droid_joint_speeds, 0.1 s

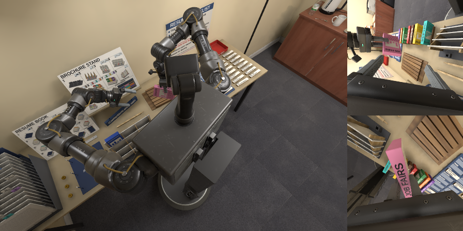R joints 107 39 -114 131 -70 7 -36, 393 -247 330, -9 2 -100, 58 -81 -7, 24. L joints 87 19 -98 85 -42 39 144, 497 -34 361, -39 -72 -58, 22 54 -81, 110. Torso joints 921. Base. Camera -107 215 1184, 34 -35 -87, -76 -65 -3

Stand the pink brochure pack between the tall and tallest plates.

[0.19, -0.20, 0.20, -0.40, -0.01, 0.38, -0.89, 1.00, -0.28, -0.55, 0.15, -0.96, 0.17, 0.90, -0.20, 0.00, 0.000, 0.000, 0.000, 0.00]
